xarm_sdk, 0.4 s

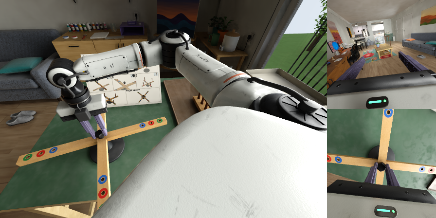R 495 -167 114, 0 0 -100, -59 -81 0, 30. L 2 657 389, 90 42 -7, 42 -91 0, 128. Base. Head -55 44. Camera 117 -67 535, 41 -59 -69, -82 -57 0
right.set_servo_cartesian([495.3, -167.2, 114.5, 180.0, 0.0, -36.3])
right.set_gripper_position(199)
left.set_servo_cartesian([2.1, 656.9, 388.5, -177.0, -85.9, 22.2])
left.set_gripper_position(850)
base.move(0.0, 0.0, 0.0)
head.move(-55.0, 44.0)

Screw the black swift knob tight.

right.set_servo_cartesian([495.3, -167.1, 115.7, 180.0, 0.0, -85.5])
right.set_gripper_position(0)
left.set_servo_cartesian([1.5, 657.0, 388.0, -177.2, -85.9, 22.4])
head.move(-54.9, 44.0)
